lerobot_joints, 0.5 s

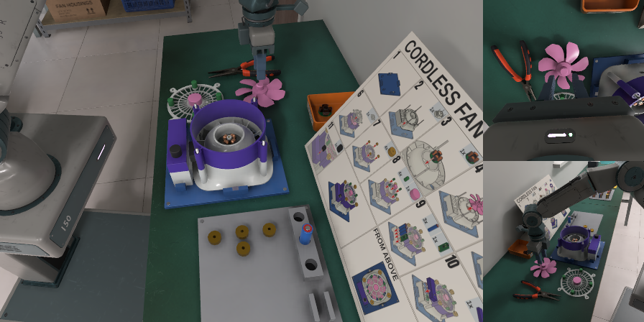R joints -27 37 8 81 -6 62 23, 560 306 84, 1 -1 -100, 22 -98 1, 34. Torso joints 365. Camera 605 -335 542, -10 61 -78, 99 10 -5
{"j1.pos": -26.7, "j2.pos": 37.3, "j3.pos": 8.0, "j4.pos": 80.7, "j5.pos": -6.4, "j6.pos": 62.5, "j7.pos": 23.2, "grip.pos": 31, "t1.pos": 365.1}

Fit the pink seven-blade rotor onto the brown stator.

{"j1.pos": -26.6, "j2.pos": 38.9, "j3.pos": 7.8, "j4.pos": 82.5, "j5.pos": -6.6, "j6.pos": 59.0, "j7.pos": 23.2, "grip.pos": 31, "t1.pos": 365.1}
